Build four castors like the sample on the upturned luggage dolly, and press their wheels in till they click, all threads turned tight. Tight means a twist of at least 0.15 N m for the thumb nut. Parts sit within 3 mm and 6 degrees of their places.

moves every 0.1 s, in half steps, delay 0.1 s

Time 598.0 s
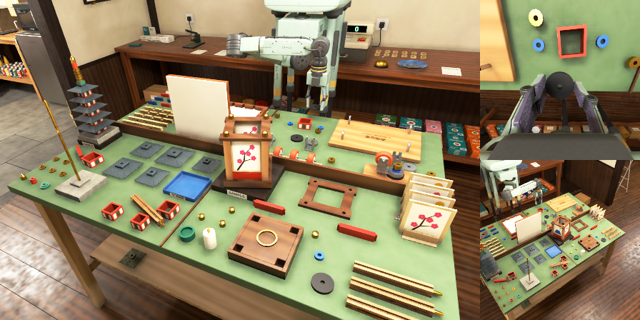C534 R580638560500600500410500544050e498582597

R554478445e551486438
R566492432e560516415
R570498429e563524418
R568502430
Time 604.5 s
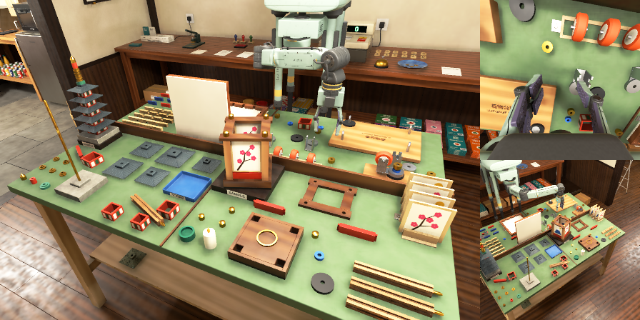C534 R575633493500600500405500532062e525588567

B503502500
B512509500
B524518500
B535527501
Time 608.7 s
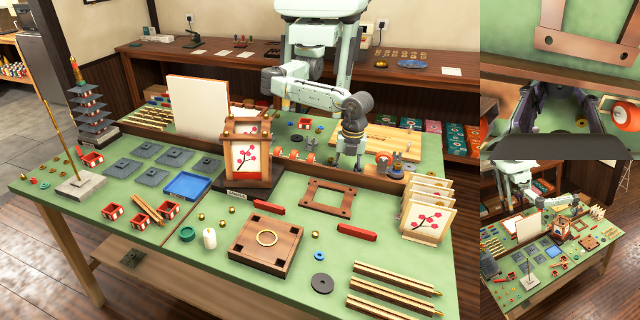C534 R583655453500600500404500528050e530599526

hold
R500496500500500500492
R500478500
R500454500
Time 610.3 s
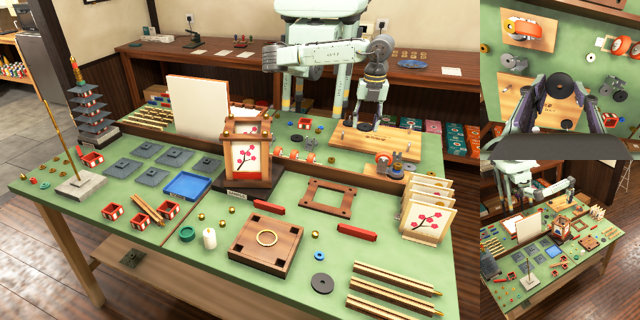C534 R604623480500600500404500528050e531580531

R588518564e535496480
R589518558e545494478
R594516553
R596516549
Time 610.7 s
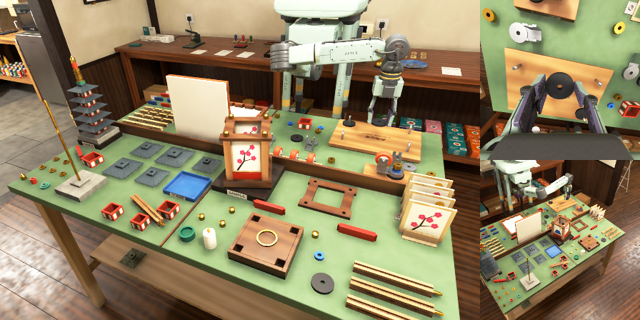C534 R623627493500600500404500528050e539578527

R601516546
R598516539
R596516533
R591516526e578522472
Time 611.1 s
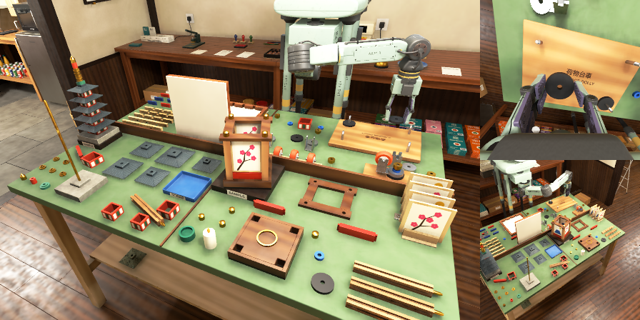C534 R643630502499600500404499528050e553578521

R570516517e562528476
R545516510
R522510505
hold
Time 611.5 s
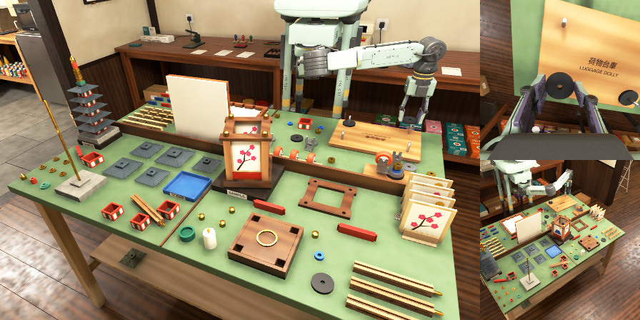C534 R656633505500600500404500528050e567582517

hold
hold
hold
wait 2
R515504512500502500500
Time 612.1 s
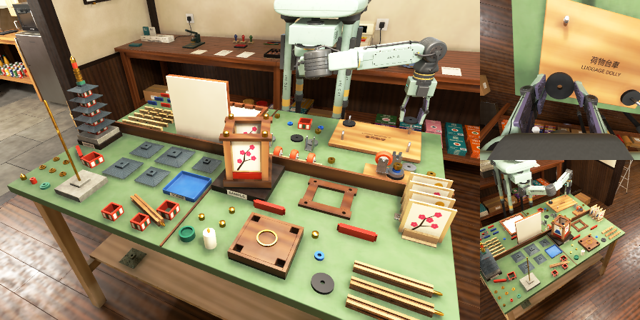C534 R657633505500600500404500528050e567582517

R529510526
R531520528
R521526521
R513528512
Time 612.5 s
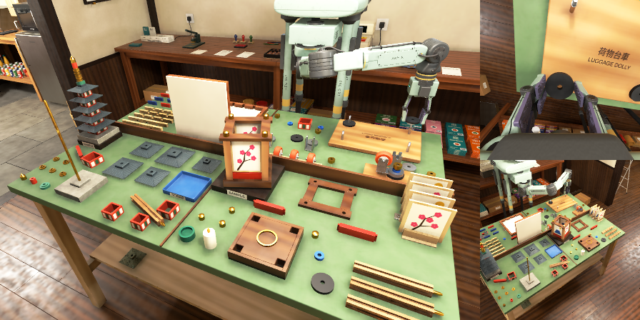C534 R661636510500600500404500529050e571583516

R504524503
R500522500
R500522500
R500522500
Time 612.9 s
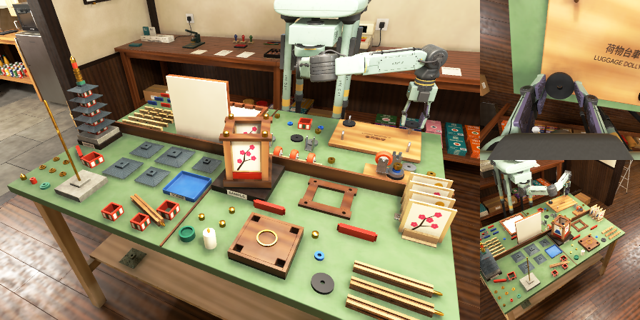C534 R662641511500600500404500529050e572586515

R500520500
hold
hold
hold
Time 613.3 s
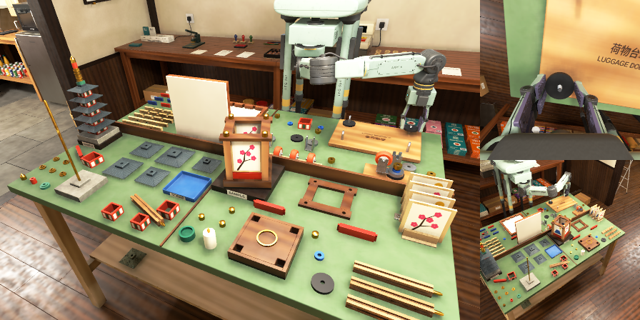C534 R663645511500600500404500529050e572588514

R500500500
R500502500e500494502
R500514500e498496502
R500524500e500508498
R500528500e501514496
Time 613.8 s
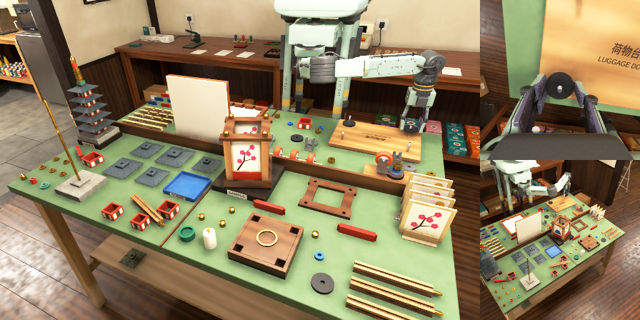C534 R662646511500600500404500529050e572587515

R500524500
R500514500
R500506500
hold
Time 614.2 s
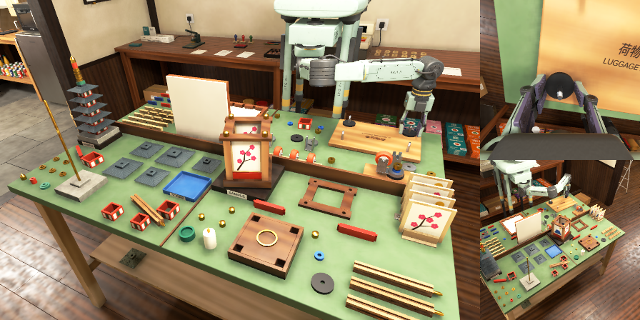C534 R662650511500600500404500529050e572589514

hold
R500502500500500500512
hold
hold
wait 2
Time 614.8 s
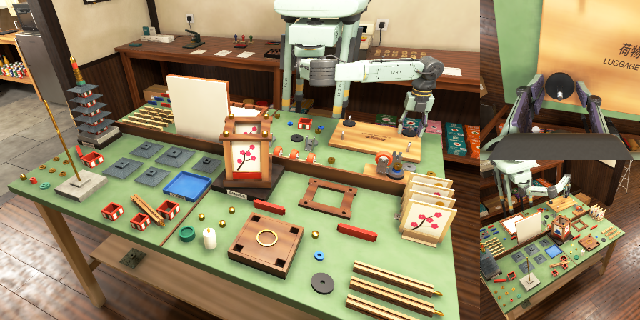C534 R662651511500600500404500529062e572589514

hold
R500488500
R500464500
R500438500
R500418500e502460512
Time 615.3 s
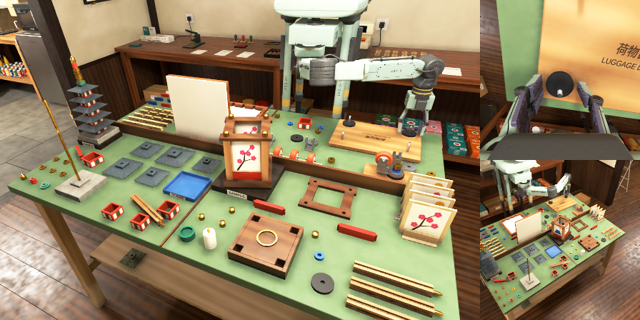C534 R663647511500600500404500529062e572588514

R488422500500492500500
R467446502500478500500
R437476504500460502500
R408492506500440502500
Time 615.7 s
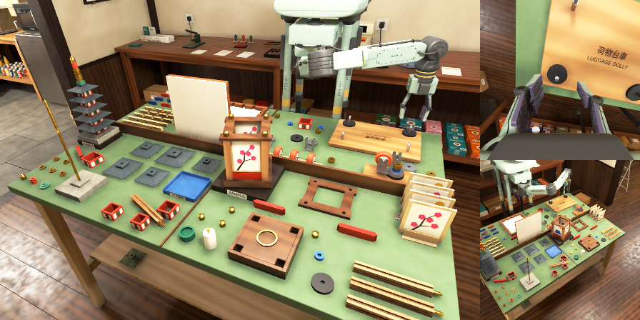C534 R660633511500600500402500522062e570582516

R390498508500426500500e395524514
R382500508500422500500e388530521
R384500509500422500500e393528530
R384502509502422502500e389510546
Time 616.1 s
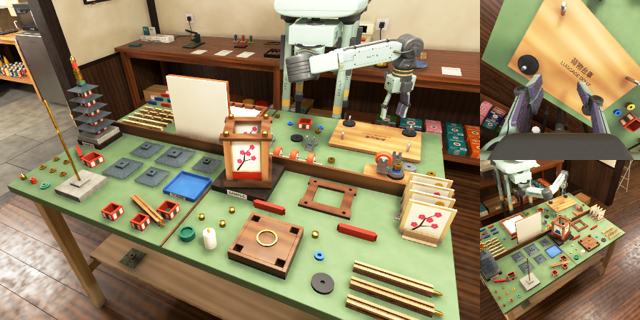C534 R639632512501600499403500474062e549587519

R384502509502422502500e396504555
R386500509500422502500e397502565
R384500509500422502500e399498575
R384502509502424502500e407502580
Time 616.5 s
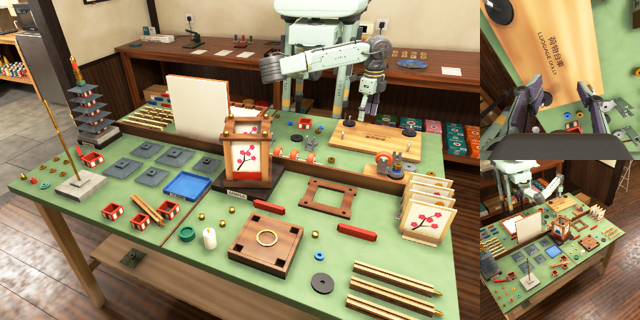C534 R614632514501600499433500426062e527589530

R382502508502422502500e409500591
R384502509500420500500e416496602
R386500509500422500500e427488607
R382502508500422502500e435502606
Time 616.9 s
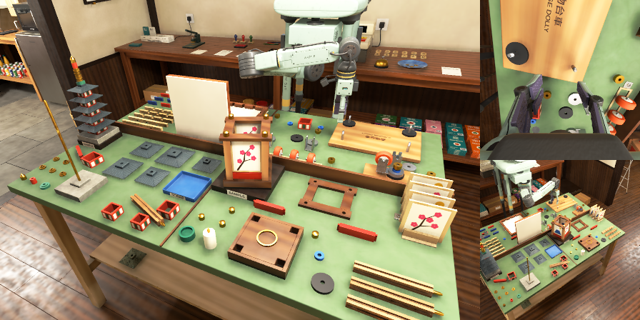C534 R590632516501600500481500402062e508589549

R384502509500422502500e446506604
R382502508500420502500e455500607
R384500509500422502500e465490608
R384502509500420502500e474490607
